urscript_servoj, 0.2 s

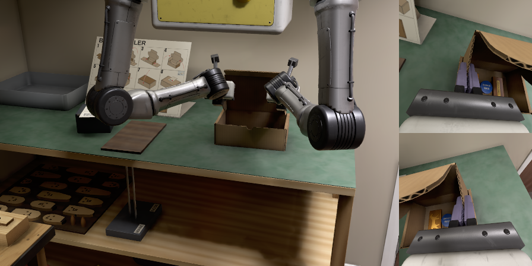R joints -24 9 -28 119 -41 -42 44, 353 -119 997, 88 2 -48, 1 -100 -1, 2. L joints -18 12 -40 117 -53 -55 60, 342 87 997, 88 7 -48, 8 -100 1, 2. Torso joints 740. Base. Camera -1067 -268 1468, 88 27 -39, 29 -96 -1
servoj([-0.4181, 0.1570, -0.4809, 2.0849, -0.7142, -0.7311, 0.7735]) # right
rq_move(249) # right
servoj([-0.3212, 0.2057, -0.6992, 2.0430, -0.9198, -0.9669, 1.0462]) # left
rq_move(249) # left
set_torso([0.740])
set_base([0.000, 0.000, 0.0000])

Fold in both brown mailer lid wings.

servoj([-0.5099, 0.0736, -0.3935, 1.9999, -1.0007, -0.4585, 0.9711]) # right
rq_move(255) # right
servoj([-0.3702, 0.2029, -0.7015, 1.9525, -1.2065, -0.8525, 1.2939]) # left
rq_move(254) # left
set_torso([0.741])
set_base([0.000, 0.000, -0.0001])
